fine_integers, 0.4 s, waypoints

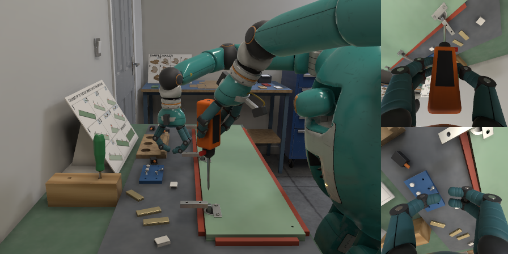R 536 -137 94, -1 0 -100, -93 36 1, 12, tips 0 -15 130, 12 14 130, -12 14 130. L 440 141 251, 39 -36 -85, 67 74 -1, 35, tips 0 27 145, 12 -26 146, -12 -26 145. Base. Camera 498 859 461, -2 -96 -27, -100 2 1
53594,-13691,9422,17717,-25809,-116,1228,0,-1531,12953,1152,1421,13024,-1152,1393,13018,43967,14149,25100,9331,24336,-2771,3547,0,2652,14534,1151,-2620,14575,-1152,-2590,14537,0,0,0

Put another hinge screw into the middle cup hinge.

61818,-10790,6596,11132,-29356,68,1236,0,-1515,12992,1152,1437,13017,-1151,1410,13012,43931,14166,25173,9330,24329,-2781,2048,0,-411,13296,1152,-14,13575,-1152,-84,13633,3,-5,0
